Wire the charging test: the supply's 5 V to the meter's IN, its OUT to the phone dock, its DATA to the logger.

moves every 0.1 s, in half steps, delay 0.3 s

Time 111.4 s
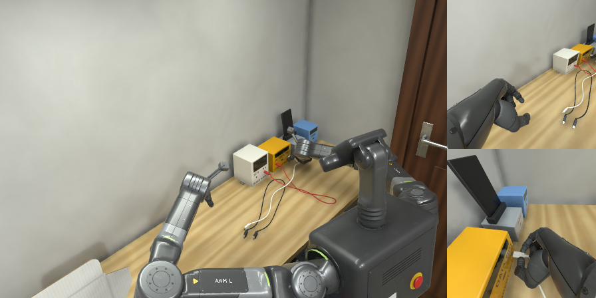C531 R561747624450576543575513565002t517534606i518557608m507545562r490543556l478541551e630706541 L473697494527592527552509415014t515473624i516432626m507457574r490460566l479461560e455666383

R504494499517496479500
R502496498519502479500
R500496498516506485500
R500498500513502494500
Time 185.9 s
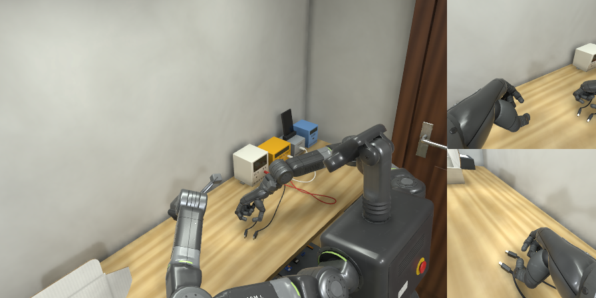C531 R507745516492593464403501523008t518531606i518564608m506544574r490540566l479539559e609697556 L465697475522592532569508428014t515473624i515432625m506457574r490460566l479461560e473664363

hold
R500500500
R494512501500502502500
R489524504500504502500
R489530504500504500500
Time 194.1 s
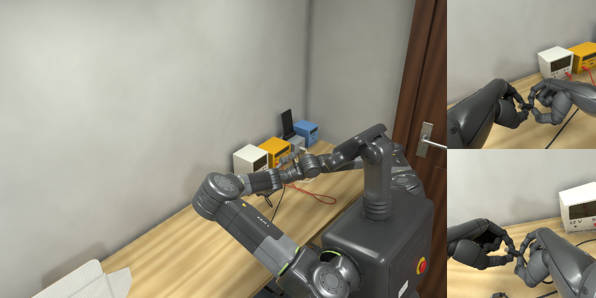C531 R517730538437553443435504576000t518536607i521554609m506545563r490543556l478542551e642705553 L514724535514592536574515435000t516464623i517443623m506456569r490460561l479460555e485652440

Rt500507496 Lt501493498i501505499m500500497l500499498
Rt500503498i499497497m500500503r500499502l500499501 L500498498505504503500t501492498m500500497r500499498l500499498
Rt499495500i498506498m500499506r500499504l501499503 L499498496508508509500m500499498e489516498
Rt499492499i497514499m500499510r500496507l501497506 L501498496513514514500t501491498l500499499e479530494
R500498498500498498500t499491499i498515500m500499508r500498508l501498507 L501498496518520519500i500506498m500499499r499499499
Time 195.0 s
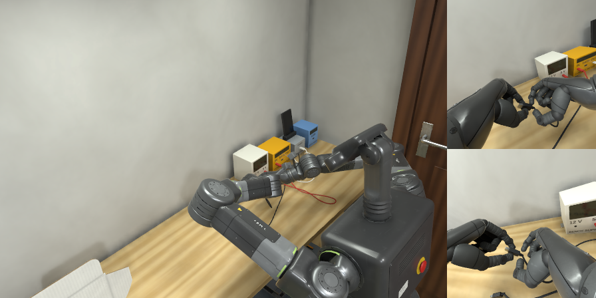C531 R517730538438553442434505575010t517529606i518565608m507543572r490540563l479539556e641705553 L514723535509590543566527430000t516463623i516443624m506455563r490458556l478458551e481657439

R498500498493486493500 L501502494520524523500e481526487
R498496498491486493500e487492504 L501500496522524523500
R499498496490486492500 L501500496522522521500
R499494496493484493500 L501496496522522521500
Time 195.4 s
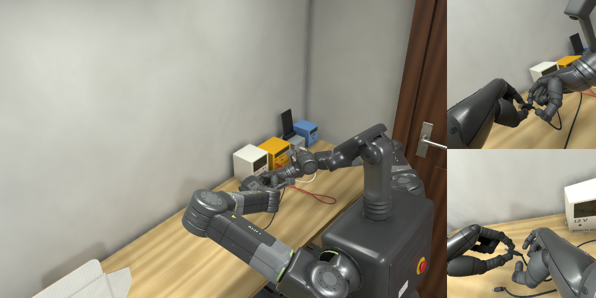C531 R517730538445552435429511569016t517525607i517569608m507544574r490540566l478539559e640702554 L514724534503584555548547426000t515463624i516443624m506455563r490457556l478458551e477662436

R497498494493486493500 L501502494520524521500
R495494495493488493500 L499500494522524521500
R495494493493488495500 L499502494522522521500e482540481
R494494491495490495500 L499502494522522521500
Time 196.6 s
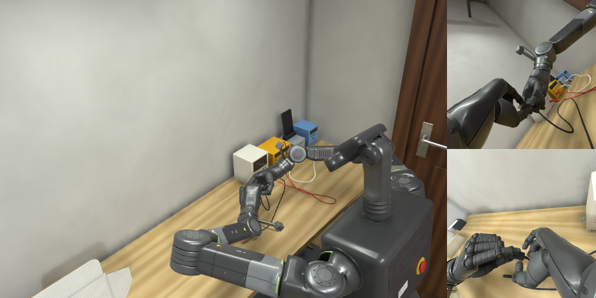C531 R515728535464547420418526552017t517525607i517569608m507544574r490540566l478539560e631703556 L514724534505553585483584448000t515463624i516443624m506455563r490457556l478458551e467684424

hold
hold
R499500494489504508500 Lt500491497i501507498
R499502494478506514500t500503500i500497500
R501504496484506511500t501505500i501495500
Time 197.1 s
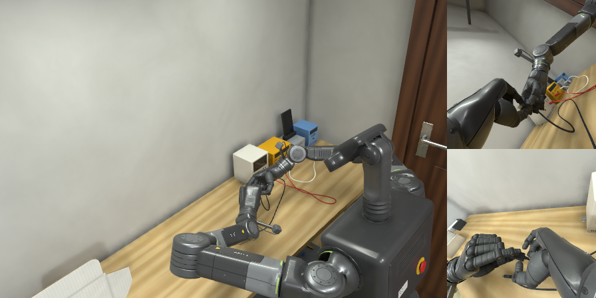C531 R515728535464547420418526552017t517525607i517569608m507544574r490540566l478539560e631703556 L514724534506551586480585451000t515463624i516443624m506455563r490457556l478458551e466685423

hold
Ri501495500
Ri500495500
Rt500501500i500495500
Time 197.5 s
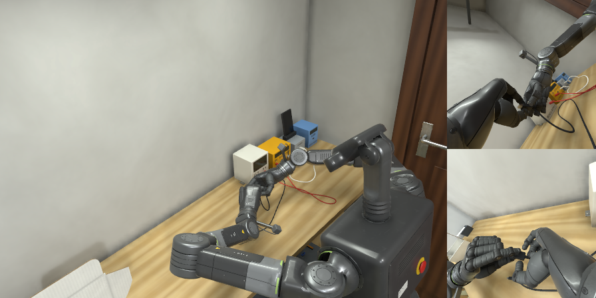C531 R515729535459537417418526552014t517527607i517567608m507544574r490540566l478539560e633707555 L514724534506551586480585450000t515463624i516443624m506455563r490457556l478458551e466685423

Rt500502500i501495500
Rt500501500i501495500
Rt500500499i500499499
Rt500503498i500497498m500500498r500500498l501500499
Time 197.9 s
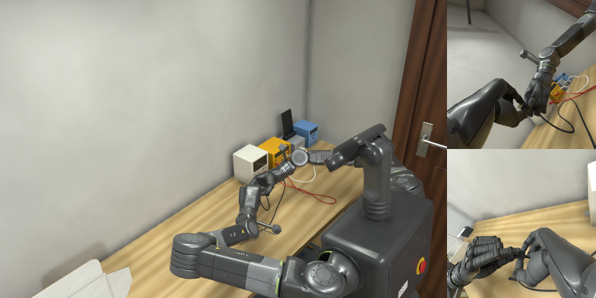C531 R515728535458537417418525552008t518530607i518561608m507544574r490540566l478539560e634707555 L514724534506551586480585451000t514463623i516443624m506455563r490457556l478458551e466685423

Rt501506497i501495497m500500497r500500497l501500497
Rt500507497i501494497
Rt500507498i501492497m500500497r500500497l501500497
Rm500500497r500500497l501500497 Lt502491497i501508497
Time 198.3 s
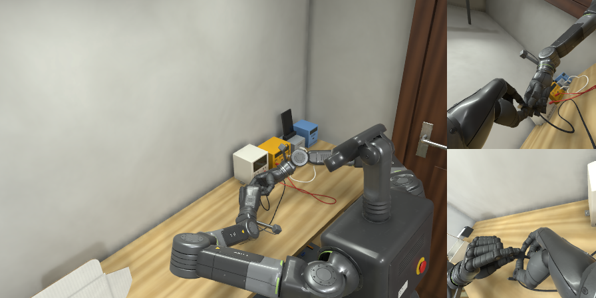C531 R515728535458537417418525552007t518530606i518559608m507544574r490540566l479539560e634707555 L514724534506551586480585451000t514463623i516443624m506455563r490457556l478458551e466685423

Rm500500497
Rm500500497r500500497l500500498
Rt501507497m500500497l500500498
Rt501508496i502491495m500500497r500501497 Lt502493498i501506498
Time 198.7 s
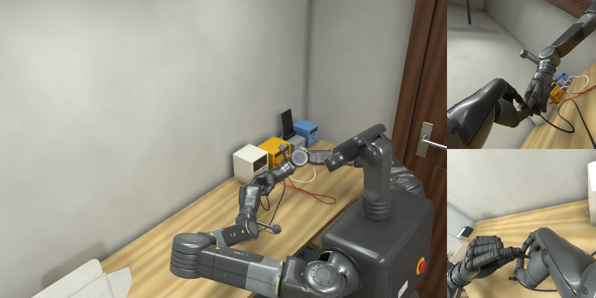C531 R515728535458537417418525552005t518532607i518559608m507544570r490540562l479539556e634707555 L514724534506551586480585451000t514463623i516443624m506455563r490457556l478458551e466685423

Rt501511494i502488493m500500497l500501498 Lt500498499i500502499
Rt502512494m500500497r500501498 Lt500501500i500499500
Rt502513494i503487493m500501498r500501498 Lt500501500i500499500
Rm500501498l500501499 Lt500502500i500498500
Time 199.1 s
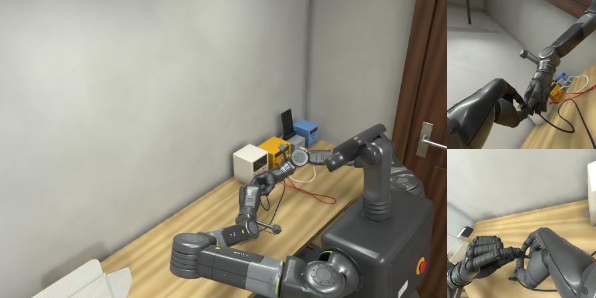C531 R515728535458537417418525552004t518532607i518559608m507544566r490540559l479539553e634707555 L514724534506551586480585450000t515463624i516443624m506455563r490457556l478458551e466685423

Lt500502500i500498500
Rt501513493i497487492r499501499l500501499 Lt500507500i499494500m500500502r500501501l500501501
Lt500507500i499492500r500500503l500500503
Lt501507501i499491501m500501507r500501504l500501504
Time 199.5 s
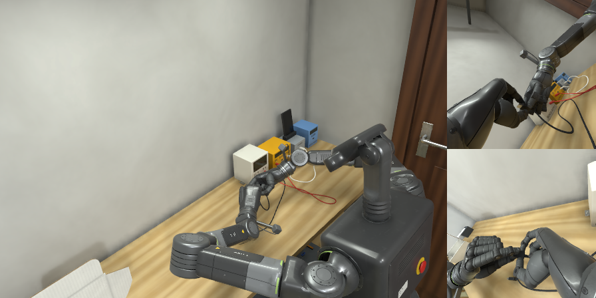C531 R515729535458537417418525552004t518532607i524558608m507545563r490541557l479540552e634707555 L514724534506551586480585451001t514464624i516441624m506455563r490457556l478458551e466685423

Rt504513492r500501500l500501500 Li500496501m500501504r500501503l501503504
L499494494i500500501m500501507r500502506l501502505
Rt506513492i494488492 L494484477m500500505l500500503e495486481
R504498499 L489472461m500500505r500501505l500499503e492474465
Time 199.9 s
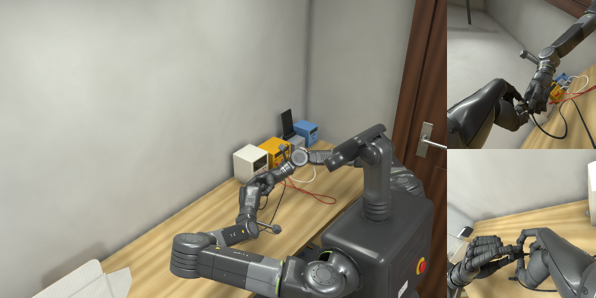C531 R515728535458537417418525552003t516533607i528556607m507545563r490542556l478541551e634707555 L514724534506551586480585451012t514471624i515432625m506455565r490457559l478459553e466685423

R517496513502508500500 L486472464489492498500r500500502l501500502
R531496529506518497500t502513493i502488495 L486476476477484494500l501500501
R544500541511526496500 L488486490468480493500m500500501r500500501l501501501
R549500546513532494500 L488490500466478494500
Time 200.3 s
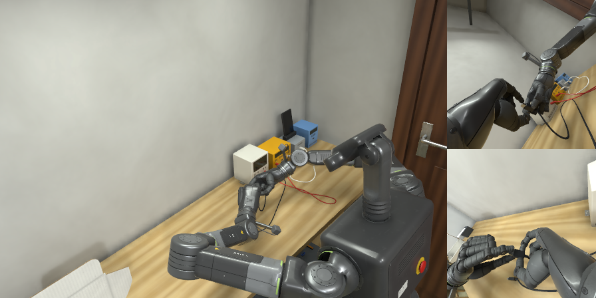C531 R515728535458537417419525552004t521533607i518558608m507545563r490543556l478542551e635706554 L512721529506552585481584450014t515474625i515432626m506457573r490460565l478460558e465679418

R549500548513534494500t500512494i503487492 L487494506468478491500e535414528
R547502547513534492500e551464489 L485496509470476489500e540418532
R545504547512534490500 L484498511470476489500e540430530
R545500547512534490500 L484496513469478487500e537442526
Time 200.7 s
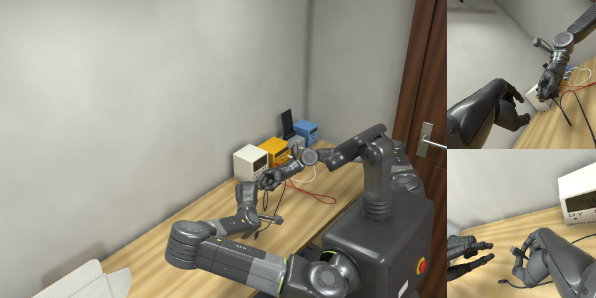C531 R523729543446543428429524567004t522533606i518559609m507545563r490543556l478542551e644701553 L510719527498567574491574433014t515474625i515432626m506457574r490460566l479461560e468668419

R544506545512534488500 L486502513471478485500e537452528
R540504546512534488500 L485502517473478484500e540454530
R538506546512536488500 L485506517473478482500e536466530
R538506546510536488500 L485504519472478480500e529478529
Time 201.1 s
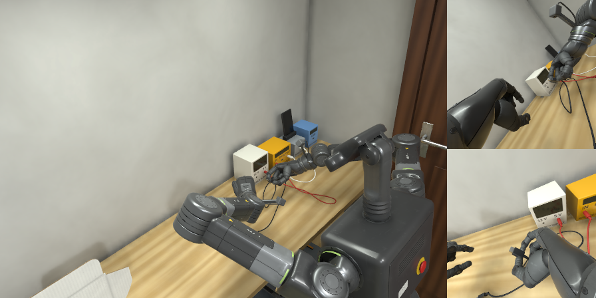C531 R532730554434553447449521584004t521533606i520559609m507545563r490543556l478542551e655696551 L506720530494582557509557418014t515474625i515432626m506457574r490460566l479461560e475654425

R536506544508534488500 L485504519474476480500e526488530
R536506544508534486500 L485506521476476478500e522496531
R534508545508534486500 L488510522478478477500e511510531
R532508545508536486500t499512494i501486491 L488510524477478475500e501526530
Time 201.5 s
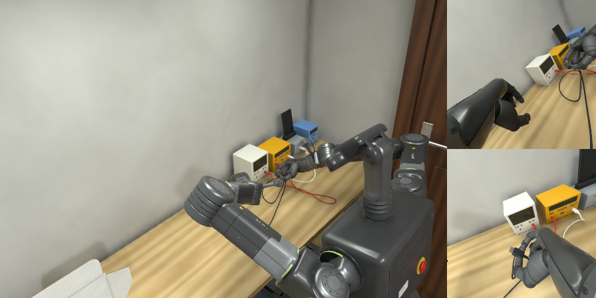C531 R540732565428562469474517595004t521533606i520559609m507545562r490543556l478542551e660694548 L503721533498592539528538412014t515474625i515432626m506457574r490460566l479461560e482647431

R530512542505534485500 L486514523479478475500e489546528
R528512542505534485500 L488516524481478473500e483562529
R526510542505534485500 L488518526481478473500e488566535
R524512543503534483500 L491520530483480472500e501554538
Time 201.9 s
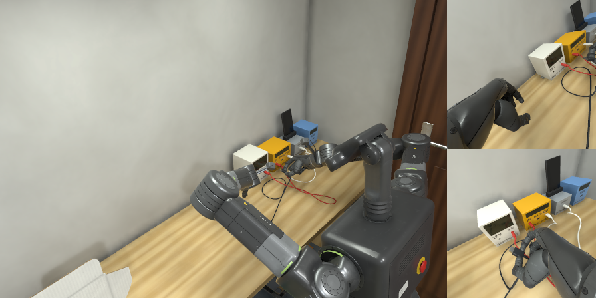C531 R549735577430571493503513599004t521533606i518559608m507545562r490543556l478542551e660695548 L501724539510597521549514414014t515474625i515432626m506457574r490460566l479461560e484651438

R524512543501536484500 L493522532485480474500
R521514541502536486500 L495522531490482475500
R517516542502534486500 L497518519493488485500
R514516544499534484500 L499504506
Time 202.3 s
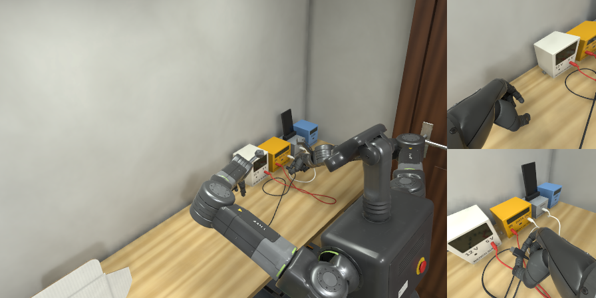C531 R554738586437577509525509596004t521533606i518559608m507545562r490543556l478542551e656695550 L499728544525596512561494421014t515474625i515432626m506457574r490460566l479461560e483661443

R510514545499536484500t499511495
R508516543500536486500
R500520549498532488500
R493522552498528490500
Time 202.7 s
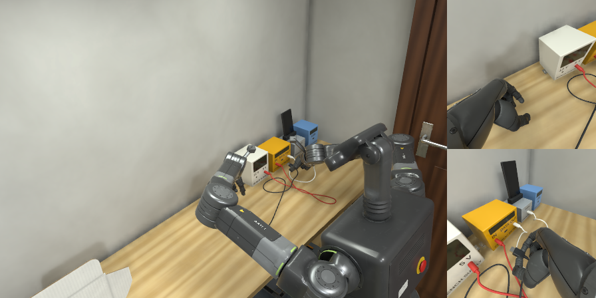C531 R558742597450583523549505587004t521533606i518559608m507545562r490543556l478542551e648697553 L499731549535593509566482427014t515474625i515432626m506457574r490460566l479461560e484667449

R482516550499518494500
R478508538
R485500521
R495498505
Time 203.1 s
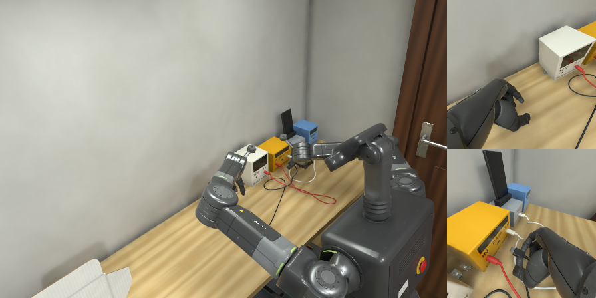C531 R559747608464588532568501573004t520533606i518559608m507545562r490543556l478542551e635699556 L499731548534594509567483427014t515474625i515432626m506457574r490460566l479461560e485666449

hold
hold
hold
R496494503501492494500
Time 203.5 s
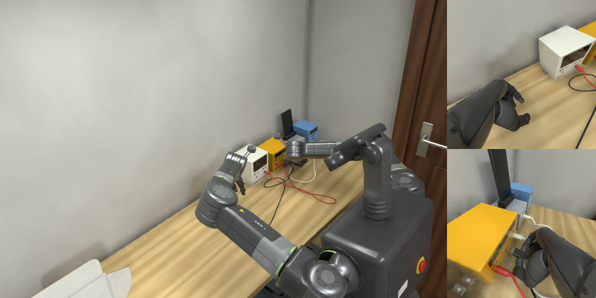C531 R556748613466588533571501571004t520533606i518559608m507545562r490543556l478542551e629700556 L499731548534594509567483427014t515474625i515432626m506457574r490460566l479461560e485666449

R493494507502486489500
R493494507503488491500
R494496503
R494496501
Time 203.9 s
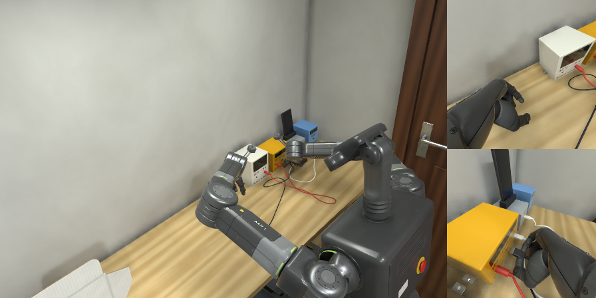C531 R556748614467589532568499573004t519533606i518559608m507545562r490543556l478542551e629700556 L499731548534594509567483427014t515474625i515432626m506457574r490460566l479461560e485666449

R494496499500500502500
R496498499495500507500e500494502
R498500500492500510500
R500498500504500497500
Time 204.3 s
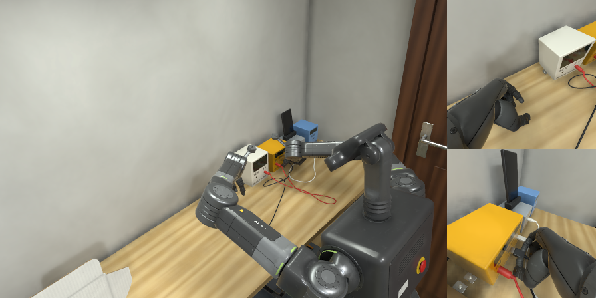C531 R555748615468589531565496576004t519533606i518559608m507545562r490543556l478542551e628700556 L499731548534594509567483427014t515474625i515432626m506457574r490460566l479461560e485666449

R502498502516500485500t499511495
R500500502505500495500
R500500500490500510500
R500500500496500503500
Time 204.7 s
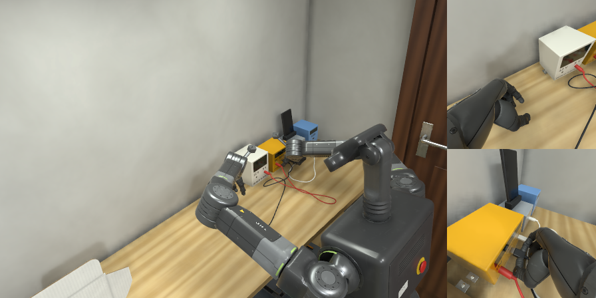C531 R554748615468589532565497576004t519533606i518558608m507545562r490543556l478542551e629699556 L499731548534594509567483427014t515474625i515432626m506457574r490460566l479461560e484666449

R500500500510502488500
R498500498504502497500
R498496498488500512500
R500494498497498505500
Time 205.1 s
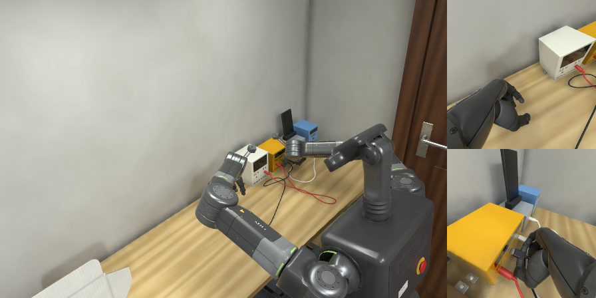C531 R554748616468589532565496576004t518533607i518558608m507545562r490543556l478542551e629700556 L499731548534594509567483427014t515474625i515432626m506457574r490460566l479461560e484666449

R502494498512500488500e486494500
R500496498507498491500
R500494498491498506500
R500496498482498513500
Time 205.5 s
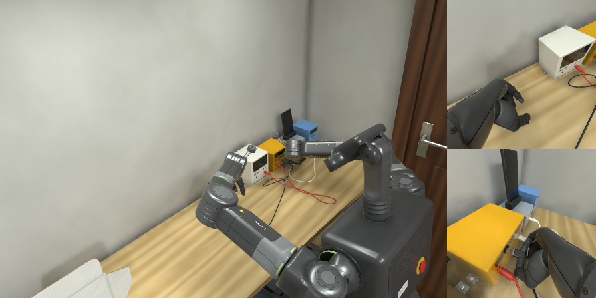C531 R554748616470589533565494576004t517533607i518558608m507545562r490543556l478542551e627700556 L499731548534594509567483427014t515474625i515432626m506457574r490460566l479461560e484666449

R500496498480498516500
R500496498484502513500
R499496496492506510500
R500498498501502506500
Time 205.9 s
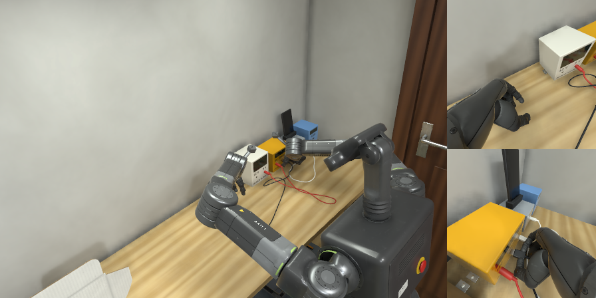C531 R554748616465590526564503577004t517533607i518558608m507545562r490543556l478542551e629699556 L499731548534594509567483427014t515474625i515432626m506457574r490460566l479461560e484666449

R500500500510496500500
R500498498517500491500
R498496498521506482500
R498494498520502476500
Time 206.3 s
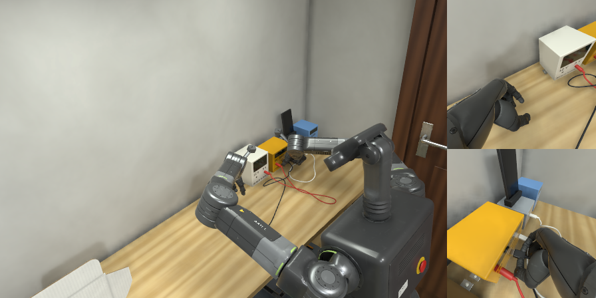C531 R554748615460589523565509576004t517532607i518558608m507545562r490543556l478542551e630699556 L499731548534594509567483427014t515474625i515432626m506457574r490460566l479461560e485666449

R498492498516494475500
R498494498511498480500t503512494
R498496498510504488500
R496496499506502501500
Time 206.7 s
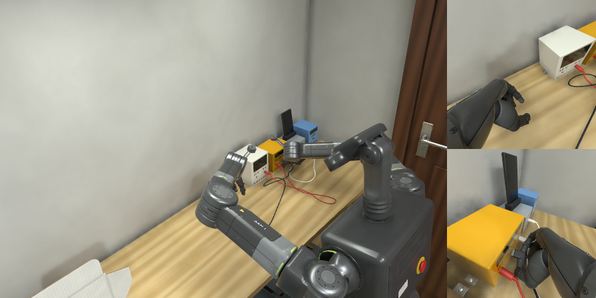C531 R554748616473589536564489576004t517533607i518558608m507545562r490543556l478542551e626700556 L499731548534594509567483427014t515474625i515432626m506457574r490460566l479461560e485666449

R496498501500494510500
R496496501491496516500e516492501
R494496499483500517500
R494494499486502513500
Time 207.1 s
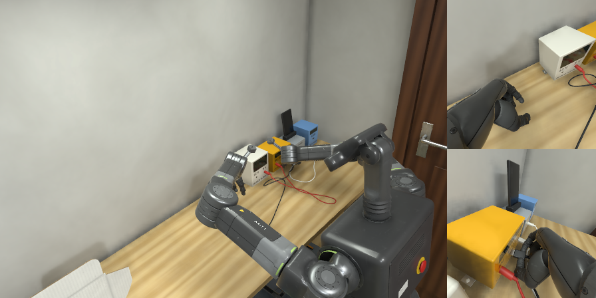C531 R554748616476589540564484575004t517533607i518558608m507545562r490543556l478542551e624700556 L499731548534594509567483427014t515474625i515432626m506457574r490460566l479461560e485666449

hold
hold
R497496496500500500500
R501496496
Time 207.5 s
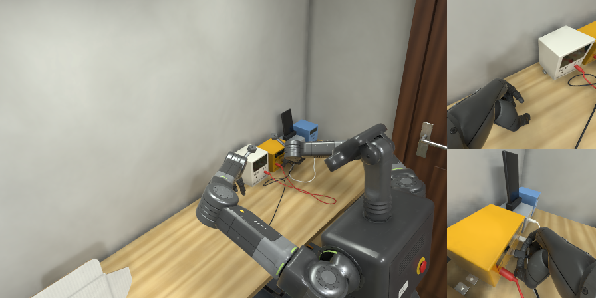C531 R554748616468589532565496576004t517533607i518558608m507545562r490543556l478542551e627699556 L499731548534594509567483427014t515474625i515432626m506457574r490460566l479461560e484666449

R505496493496504503500
R505496493493506507500
R505496493
hold
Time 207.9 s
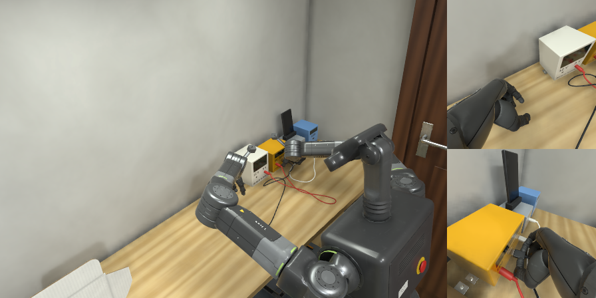C531 R554748616468589532565496576004t518532607i518558608m507545562r490543556l478542551e628699556 L499731548534594509567483427014t515474625i515432626m506457574r490460566l479461560e484666449

hold
hold
R502498498501508496500
R502498498501514494500
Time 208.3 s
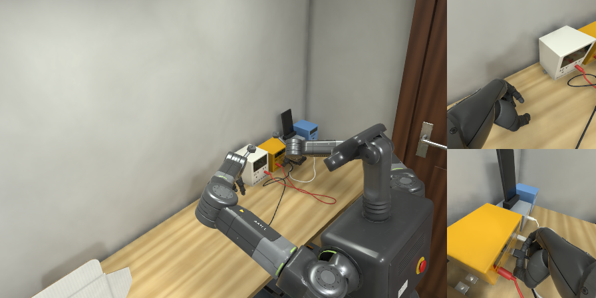C531 R555748615466589530567501574004t518532607i518558608m507545562r490543556l478542551e629699556 L499731548534594509567483427014t515474625i515432626m506457574r490460566l479461560e484666448

R498496498501512496500
hold
R498496500
hold
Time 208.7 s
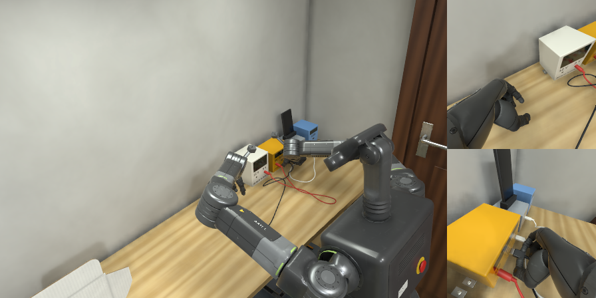C531 R555748615471590532572499570004t518532607i518558608m507545562r490543556l478542551e625699556 L499731548534594509567483427014t515474625i515432626m506457574r490460566l479461560e484666449

R498498498495500505500
R498498498491500508500
R500498500504500497500
R502498500516500485500
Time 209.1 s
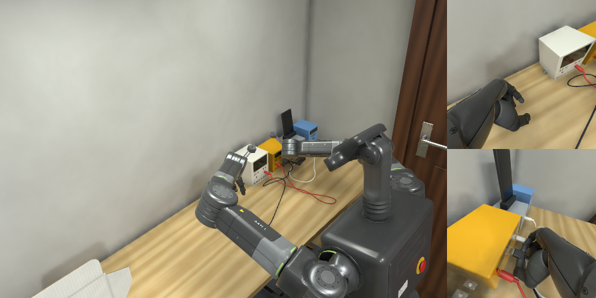C531 R555748615470590531572500569004t518532607i518558608m507545562r490543556l478542551e625699556 L499731548534594509567483427014t515474625i515432626m506457574r490460566l479461560e484666449

R500498498505500495500
R500498498490500512500
R500498498497500505500
R500498498510500488500e484496501
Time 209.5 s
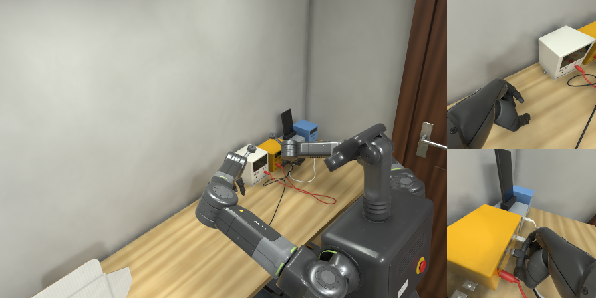C531 R555748616474590535572494569004t518532607i518558608m507545562r490543556l478542551e624700556 L499731548534594509567483427014t515474625i515432626m506457574r490460566l479461560e484666449

R498498498503500495500
R498496498490500512500
R500496498497500505500
R500494498512500488500
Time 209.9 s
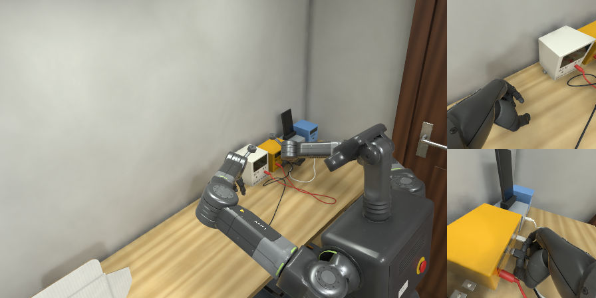C531 R555748616473590534572496569004t518533607i518558608m507545562r490543556l478542551e624699557 L499731548534594509567483427014t515474625i515432626m506457574r490460566l479461560e484666449

R498494498505498493500
R498494498489498508500
R500496500481498518500
R500496498481498518500
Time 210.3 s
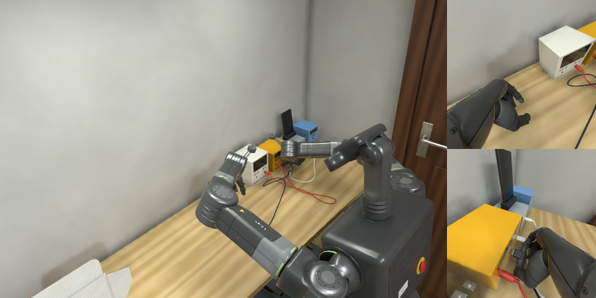C531 R555748616474590535572493569004t518533607i518558608m507545562r490543556l478542551e624700556 L499731548534594509567483427014t515474625i515432626m506457574r490460566l479461560e484666449

R500496498486502511500
R498496498494506503500
R498498498513502494500
R500498500526496487500e494498501
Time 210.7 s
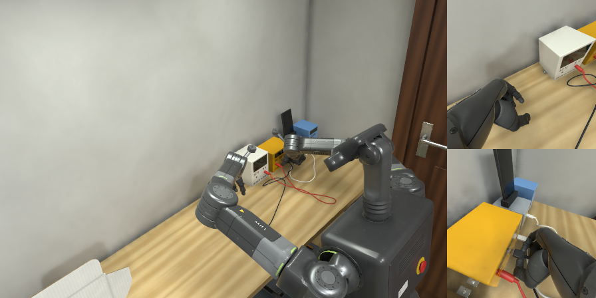C531 R554748616464590523571510569004t518532607i518558608m507545562r490543556l478542551e626700556 L499731548534594509567483427014t515474625i515432626m506457574r490460566l479461560e484666449

R500496498529498481500
R497494496526506477500
R497494496515502481500
R498496498500496490500
